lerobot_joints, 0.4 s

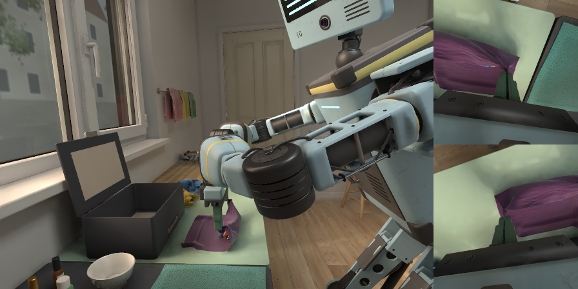R joints 96 25 -80 97 72 -94 71, 492 -89 76, 0 0 -100, 2 100 0, 1. L joints 95 28 -80 98 71 -92 66, 492 109 65, 0 0 -100, 3 100 0, 2. Torso joints 409. Base. Camera 390 794 389, 14 -98 -14, -99 -13 -5
{"right_j1.pos": 95.8, "right_j2.pos": 25.1, "right_j3.pos": -79.6, "right_j4.pos": 97.1, "right_j5.pos": 71.6, "right_j6.pos": -93.6, "right_j7.pos": 71.0, "right_grip.pos": 1, "left_j1.pos": 94.8, "left_j2.pos": 28.1, "left_j3.pos": -80.0, "left_j4.pos": 98.0, "left_j5.pos": 71.3, "left_j6.pos": -92.1, "left_j7.pos": 65.9, "left_grip.pos": 2, "t1.pos": 408.6, "forward.pos": 0.0, "left.pos": 0.0, "turn_left.pos": 0.0}

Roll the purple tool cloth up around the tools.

{"right_j1.pos": 94.5, "right_j2.pos": 24.1, "right_j3.pos": -80.3, "right_j4.pos": 93.3, "right_j5.pos": 69.9, "right_j6.pos": -91.5, "right_j7.pos": 68.5, "right_grip.pos": 4, "left_j1.pos": 93.8, "left_j2.pos": 27.2, "left_j3.pos": -80.5, "left_j4.pos": 94.6, "left_j5.pos": 70.0, "left_j6.pos": -90.4, "left_j7.pos": 63.8, "left_grip.pos": 0, "t1.pos": 408.5, "forward.pos": 0.0, "left.pos": 0.0, "turn_left.pos": 0.0}
